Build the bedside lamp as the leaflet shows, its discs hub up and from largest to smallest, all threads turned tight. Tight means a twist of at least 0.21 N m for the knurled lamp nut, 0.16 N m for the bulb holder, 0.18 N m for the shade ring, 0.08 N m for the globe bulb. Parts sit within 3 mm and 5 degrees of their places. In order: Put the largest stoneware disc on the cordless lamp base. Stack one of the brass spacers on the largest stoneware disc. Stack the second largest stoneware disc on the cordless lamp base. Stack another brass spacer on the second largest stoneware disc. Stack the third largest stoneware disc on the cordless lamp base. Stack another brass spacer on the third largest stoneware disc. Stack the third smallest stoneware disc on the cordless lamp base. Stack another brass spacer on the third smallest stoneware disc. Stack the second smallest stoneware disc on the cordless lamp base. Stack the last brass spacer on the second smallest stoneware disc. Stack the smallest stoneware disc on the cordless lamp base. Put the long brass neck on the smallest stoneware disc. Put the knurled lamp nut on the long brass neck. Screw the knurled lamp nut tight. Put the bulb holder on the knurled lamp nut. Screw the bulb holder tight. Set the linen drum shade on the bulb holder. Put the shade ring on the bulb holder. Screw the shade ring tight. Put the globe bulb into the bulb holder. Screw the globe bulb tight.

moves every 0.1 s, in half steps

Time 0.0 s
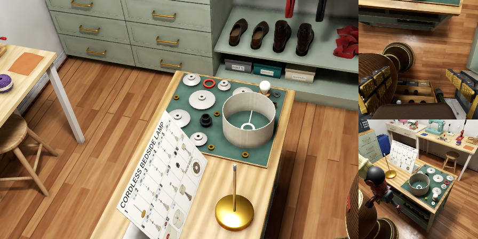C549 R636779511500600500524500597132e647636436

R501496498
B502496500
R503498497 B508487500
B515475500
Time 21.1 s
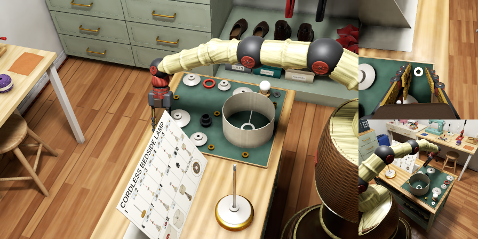C549 R446840529491591459403501523038e538730515

R502504494
hold
hold
R503500497500500500482
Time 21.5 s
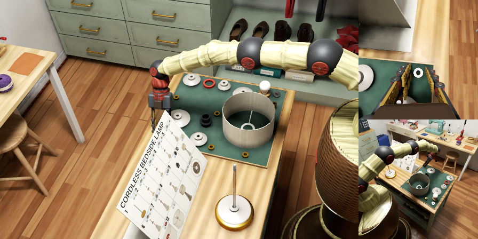C549 R446842528490591459403500523038e538731515

hold
hold
hold
hold
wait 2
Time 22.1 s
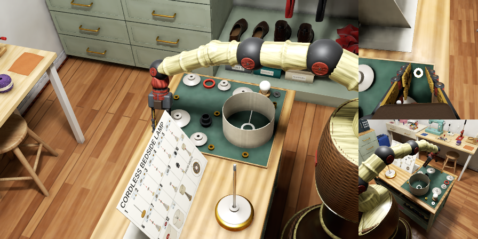C549 R446842528491591459403501523035e538731515

hold
hold
hold
hold
R503498497499500502495
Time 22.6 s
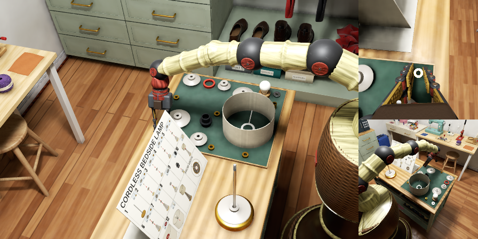C549 R446842528491591459403501523023e538731515

hold
hold
hold
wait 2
R505482497
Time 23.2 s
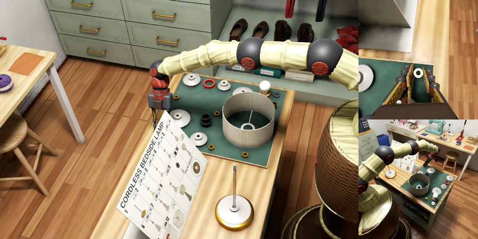C549 R446842528490591459403500523023e538731515

R511464499
R535444501
R567438504
R591440500
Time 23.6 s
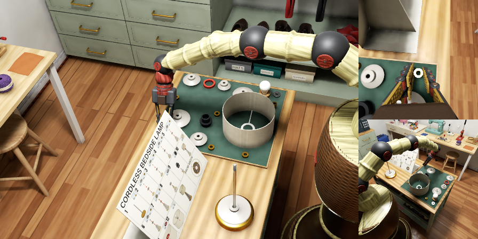C549 R452833528489590459403499524023e542717515

R602446492
R602446476
R600440461
R592430442
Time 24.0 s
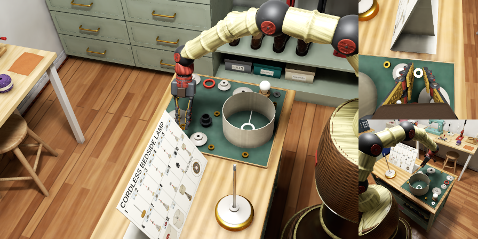C549 R473822524489590459403499524023e554694512

R583424423
R571420407
R559422398
R548422393
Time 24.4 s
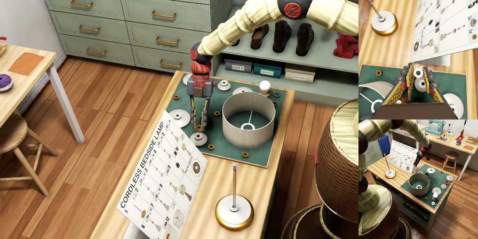C549 R488807507489591459403499524023e567673500

R538422390
R536422390
R536424390
R536422390
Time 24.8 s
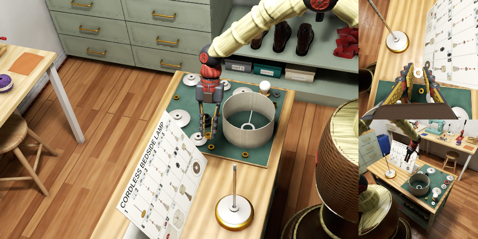C549 R495792484489591460403499524023e578659486

R536422390
R536422390
R536422390
R536420390
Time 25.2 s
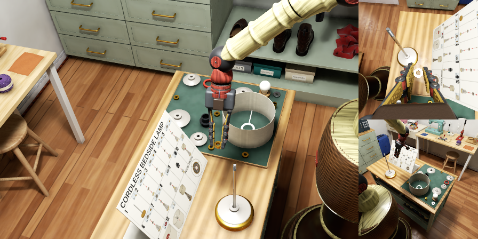C549 R502777461489591460403499524023e591649474

R536422392
R536430398
R535442410
R529458431
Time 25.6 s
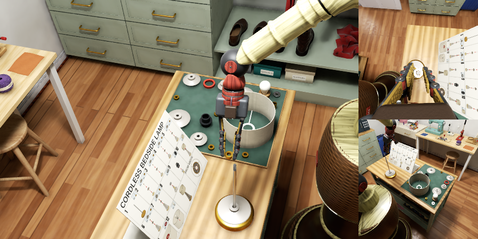C549 R509764440489591460403499524023e604642467

R523476454
R515488477
hold
hold
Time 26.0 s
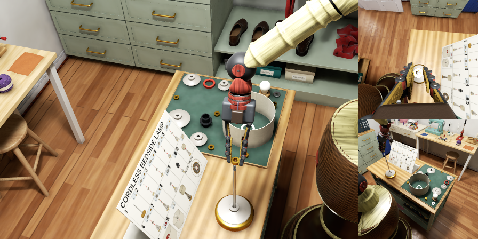C549 R512761434490591459403500523023e608641465

R502496501
hold
R502502501
R501514504
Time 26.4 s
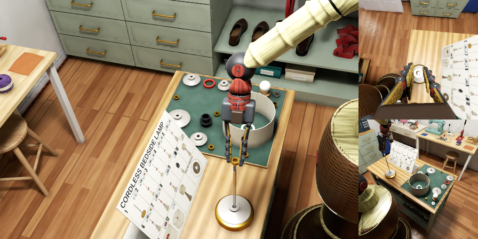C549 R512761434490590459403500523023e607641465

R500524506
R501528504
R503536503
R504550501
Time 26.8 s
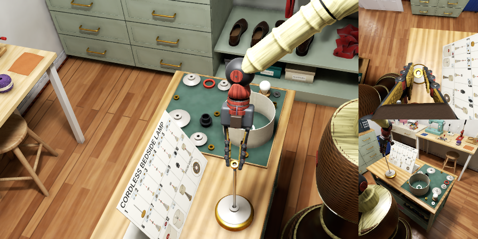C549 R512768434490590459403500523024e604643465

R502572501
R500592500500500500500
R502606501
R501610498
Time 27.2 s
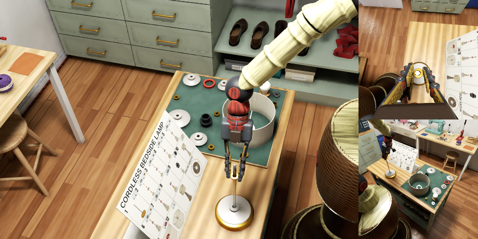C549 R512786434491591459403501523023e593650465

R501608498
R500608500
R500608500
R499606498
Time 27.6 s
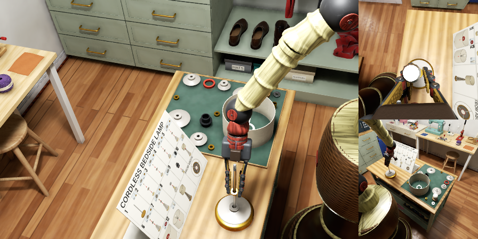C549 R512810435491591459403501523023e581662465

R499596498
R499580498
R499558498
R499534498
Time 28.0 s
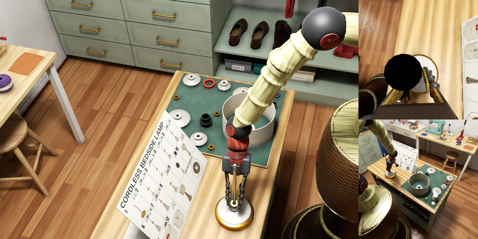C549 R512828435491591459403501523023e572674465

R499514498
R499502498
R498498499499500502514
hold
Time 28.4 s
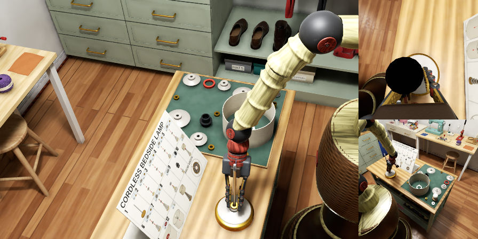C549 R512830434491591459403500523023e572676464

hold
hold
hold
hold
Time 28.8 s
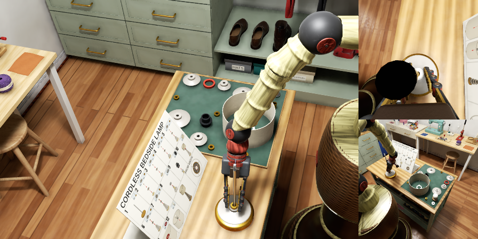C549 R512830434491591459403500523034e571676464

hold
hold
hold
hold
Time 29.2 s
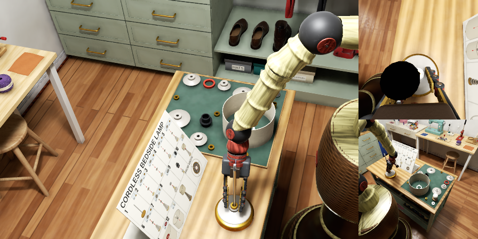C549 R512830434490591459403500523038e572676464

hold
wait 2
R503498503
R503498505
hold
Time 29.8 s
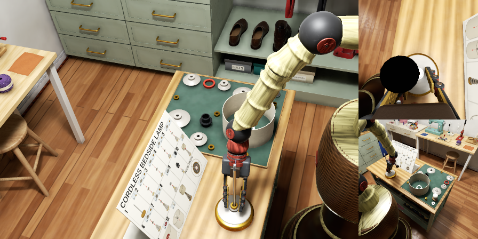C549 R512830435490591459403500523038e572676465

hold
R502496501
R503494503
R506488516
R509478534
R514462564
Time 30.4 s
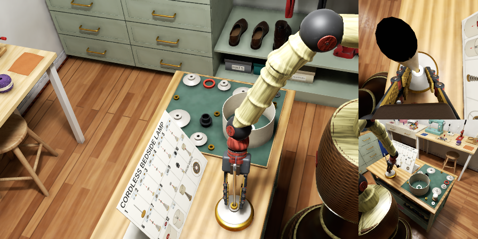C549 R512828438490591459403500523038e573674466

R515450591
R504446613
R490450622
R471460623
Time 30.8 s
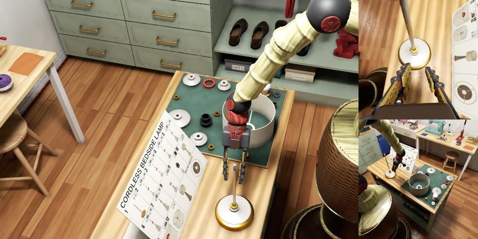C549 R513818459490590458403499523038e578668477

R456468623501498498511
R445474620
R441478619
R439478618
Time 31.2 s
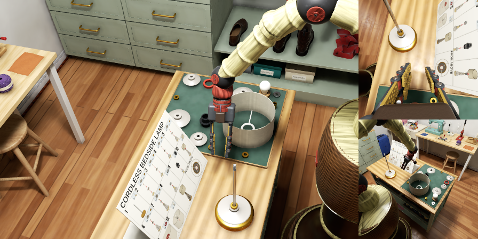C549 R503813483491590458402501522040e574670489

R439478618502500501500
R439476618
R439478616
R439478616502498501500
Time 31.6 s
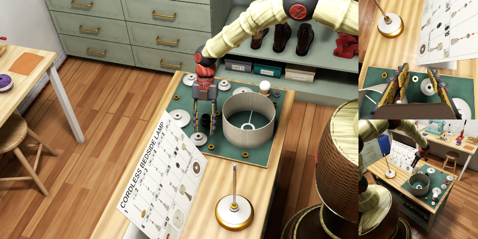C549 R490809508491590458402501522049e567676501

R439478616
R439478616
R440480614
R440492614501500502500
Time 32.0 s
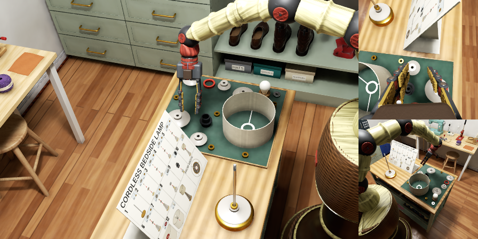C549 R477805532492590458402501521049e560687514

R441510610
R450546592
R460576572
R476590543
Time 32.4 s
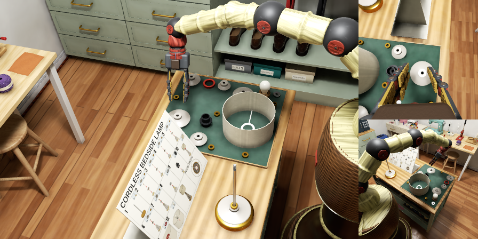C549 R467814553492590458402501520049e552709526

R489586518501500502500
R498564499
R501540496
R501514496
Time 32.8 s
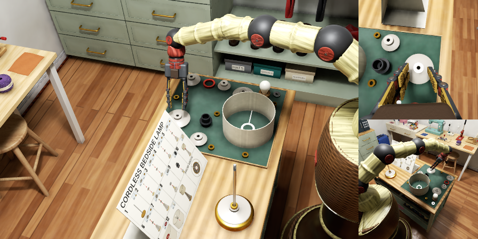C549 R465828556492590458402501520049e549721529

R503504497
hold
hold
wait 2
R502496492
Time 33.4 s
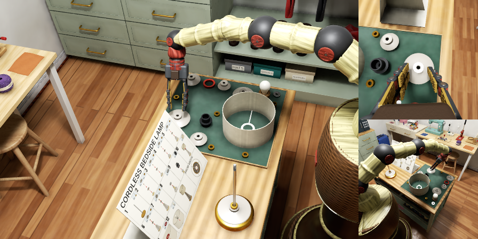C549 R465829556491590458402500520049e549721529

hold
R502494494
hold
hold
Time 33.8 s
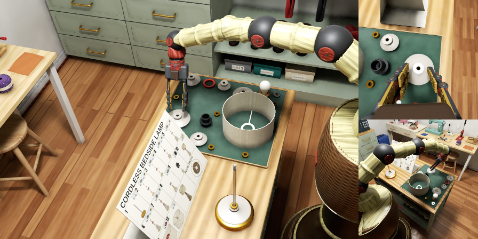C549 R465829555491590458402500520049e549721528

R502506492
R501516488
R499528481
R497532481
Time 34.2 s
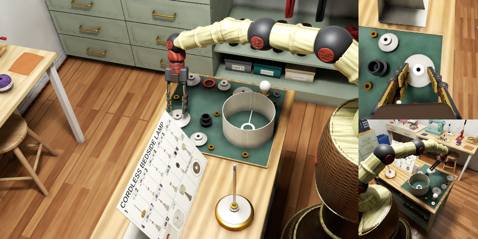C549 R464832554491591458402500520049e549723528

R498528483
R501518488
R502506494
hold
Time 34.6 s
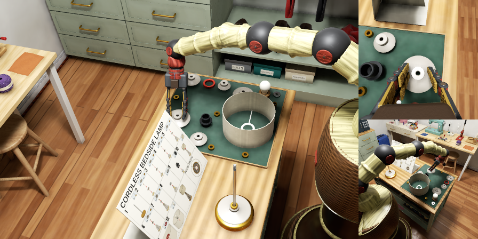C549 R464837552492591458402500520049e548726527

R503498497500500500476
hold
R503496497
hold
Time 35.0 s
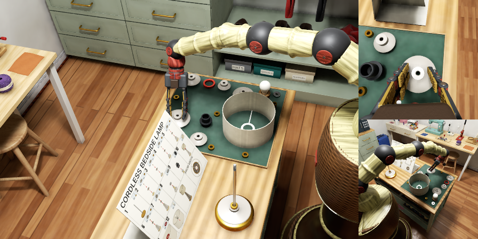C549 R464837552492590458402500520049e548726527

hold
hold
hold
hold
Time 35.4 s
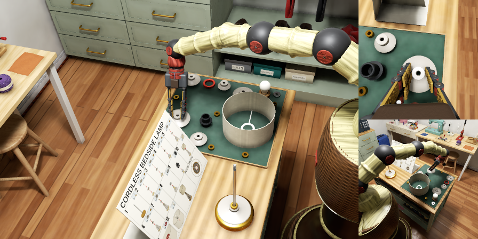C549 R464837552492591458402501520036e548726527

hold
hold
hold
hold
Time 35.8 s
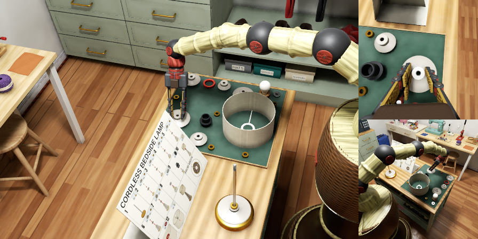C549 R464837552492591458402501520035e548726527

R503482497
R503462497
R501420498
R502388499
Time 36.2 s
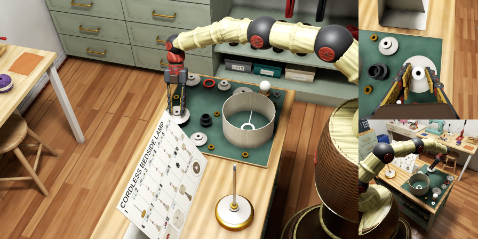C549 R464828551491590458402500521035e549720526

R502366499
R505362495
R506362485
R510366472
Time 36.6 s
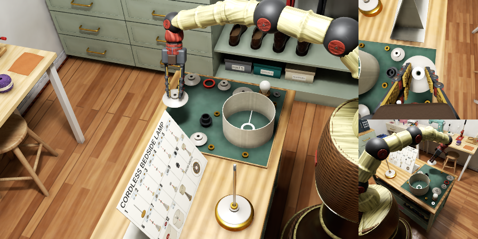C549 R464801550491591459402500521035e553702523

R515374452
R520384433
R526398412
R530414398
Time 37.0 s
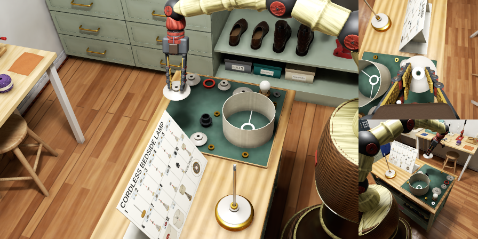C549 R468779536491591459402499521035e559682514

R535430387
R535444381
R536450377
R538454378
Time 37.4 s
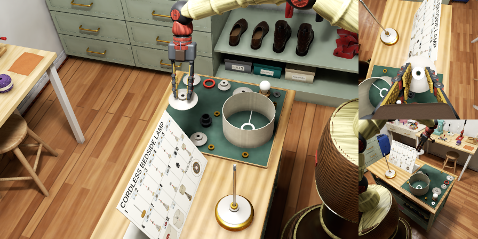C549 R475768512491591459402499521035e569666500

R537454379
R538454378
R537452379
R537454379
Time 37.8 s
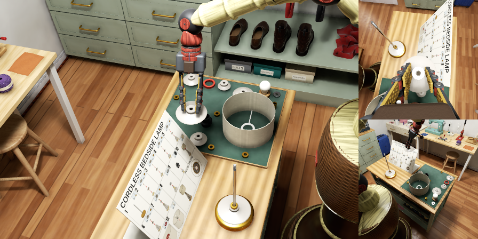C549 R482760487491591459402499521035e579655486

R537460379
R539468378
R540478376
R537486379
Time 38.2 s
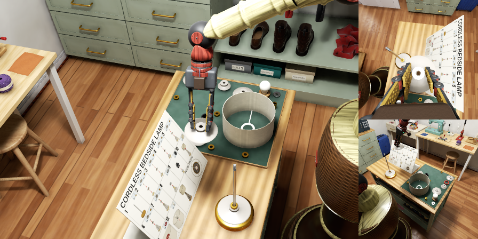C549 R489755461491591459402500521035e589648475

R533496393
R528502412
R520502441
R513500466
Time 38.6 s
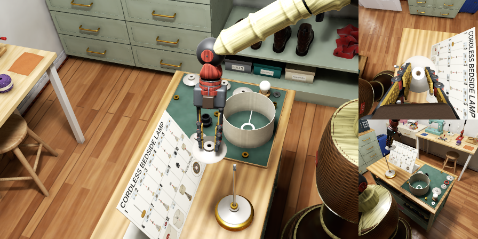C549 R493756444491591459402500520035e594646469

R508496488
R505496497
hold
hold
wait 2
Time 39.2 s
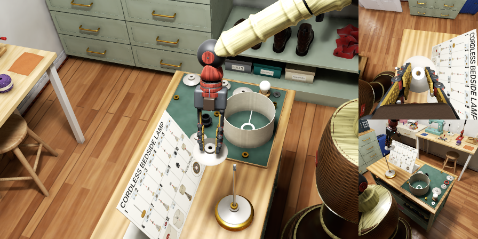C549 R494756443491591458402500520035e595645468

R503496505
R502496507
hold
hold
hold
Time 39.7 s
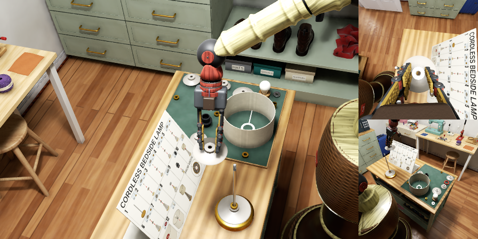C549 R494756444491591458402500520035e594646468

R521496493
R538496483
R564496472
R578496465
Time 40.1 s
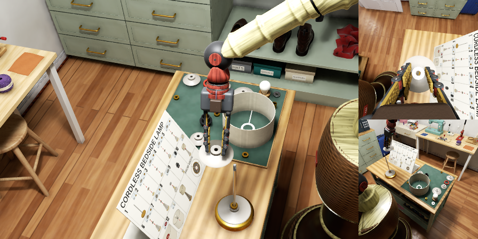C549 R500756440491591458402499520035e600644467

R575502467
R556506476
R530518488
R509528498
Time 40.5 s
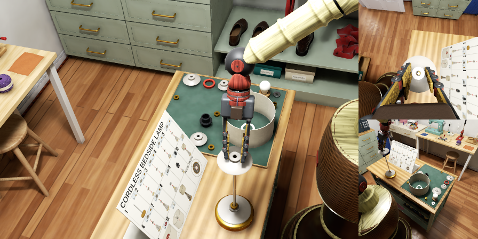C549 R512758434491591459402499520035e609642466

R501536502
R501542502
R504564501500500500500
R504588501
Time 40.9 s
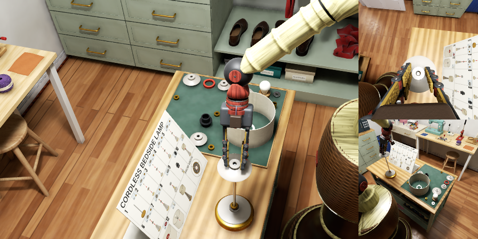C549 R512769434492591458402500520035e603645465

R502604501
R502610501
R502612501
R504612501
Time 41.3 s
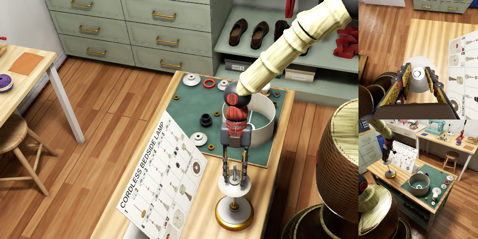C549 R512792434493591459402501520035e591654465

R501610502
R501608502
R501592502
R501572502
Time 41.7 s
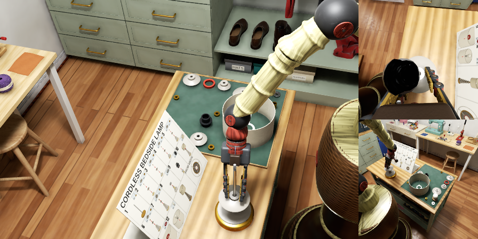C549 R512815434493591458402501520035e579667465

R501546502
R501524502499500502500
R501508502
R501500502499500502512
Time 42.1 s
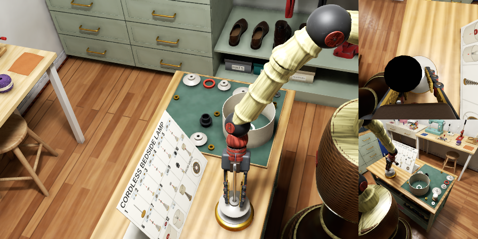C549 R512822434492590458402501520035e576672465

hold
hold
hold
hold
